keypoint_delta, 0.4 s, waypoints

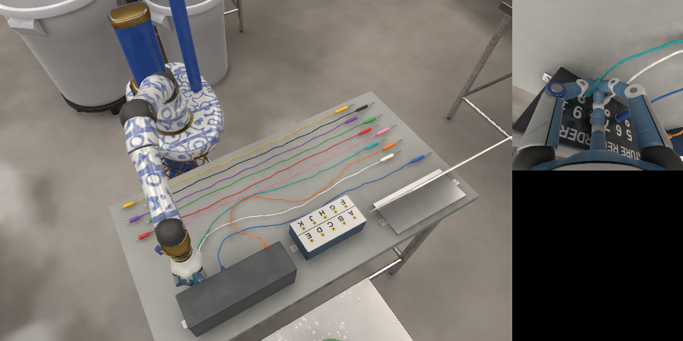R -219 1077 344, 9 98 -16, 81 2 59, 5, tips 0 -14 146, 7 6 144, -6 5 143. Base. Camera 2007, -3 83 56, 100 4 0

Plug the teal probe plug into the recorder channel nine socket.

R502498496492500494506501504t500527483i489479486m507480489 B500500500
